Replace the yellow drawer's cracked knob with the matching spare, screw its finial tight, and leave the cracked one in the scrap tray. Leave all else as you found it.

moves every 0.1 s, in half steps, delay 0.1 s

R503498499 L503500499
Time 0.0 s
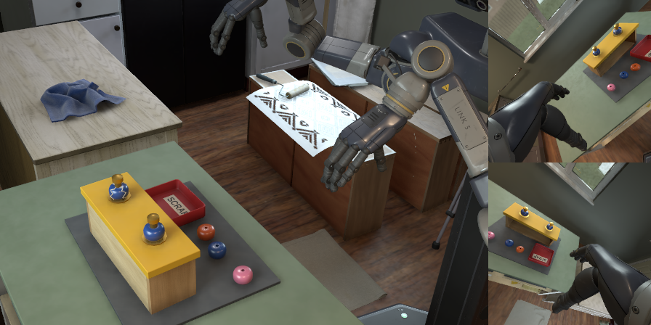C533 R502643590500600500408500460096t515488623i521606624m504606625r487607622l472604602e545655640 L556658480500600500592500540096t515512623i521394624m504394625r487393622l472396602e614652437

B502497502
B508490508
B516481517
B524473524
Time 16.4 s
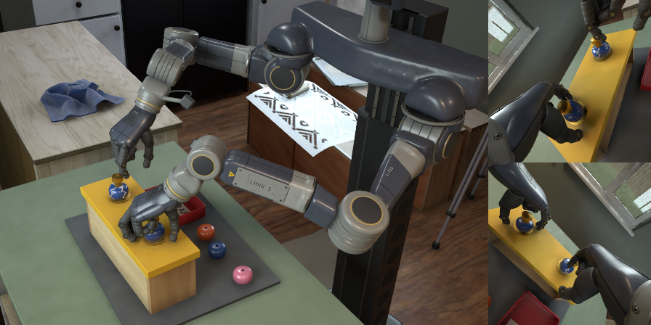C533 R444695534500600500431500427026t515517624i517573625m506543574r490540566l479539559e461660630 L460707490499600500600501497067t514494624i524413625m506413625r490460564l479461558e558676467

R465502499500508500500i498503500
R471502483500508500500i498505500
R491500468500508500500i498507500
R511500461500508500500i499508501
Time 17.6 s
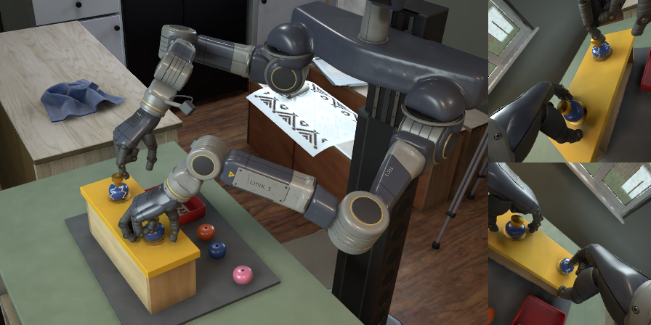C533 R446695532500600500420500439027t515517624i517575625m506543574r490540566l479539559e460657626 L460707490499600500600501497067t515495624i524413625m506413625r490460564l479461558e558676467

R466500506500510500500i498503501
R473502487500508500500i498505501
R488502471500506500500i499505501
R500500463500506500500e491486460
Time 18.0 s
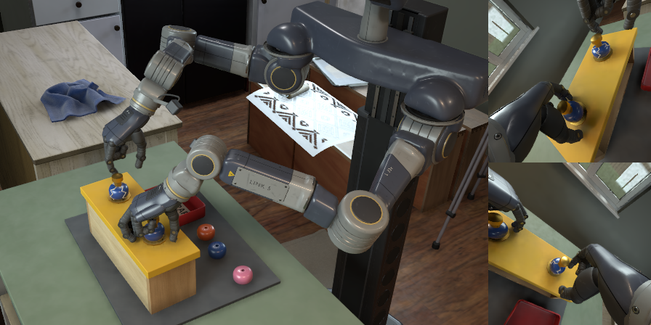C533 R439695534500600500416500446026t515517624i514574625m506543574r490540566l479539559e460658626 L460707490499600500600501497067t514495624i523414625m506414625r490460564l479461558e558676467

R495502461i501504500
R484504466500500500500
R484502482i501499500
Ri500499500
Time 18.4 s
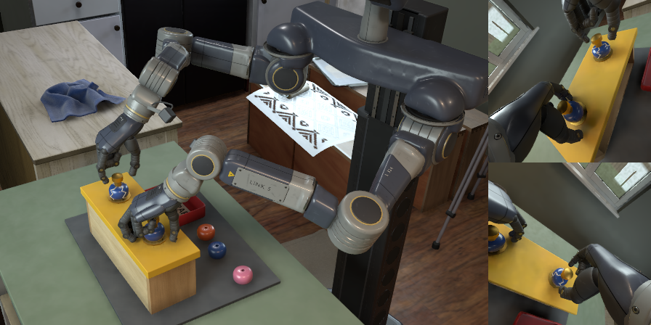C533 R436695527500600500415500448029t515517624i515579625m506543574r490540566l479539559e459657619 L460707490499600500600501497067t514495624i523414625m506414625r490460564l479461558e558676467

Ri500498500
hold
R504500499
R527498498
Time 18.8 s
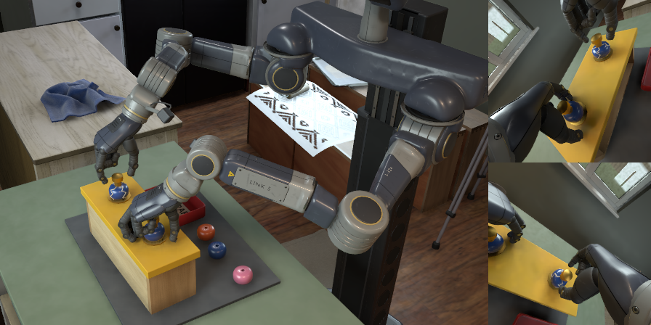C533 R436695527500600500415500448028t515517624i515577625m506543574r490540566l479539559e459657619 L460707490499600500600501497067t514495624i523414625m506414625r490460564l479461558e558676467

R550496499
R548496503
R535498509e502490506
R515500524i500495500
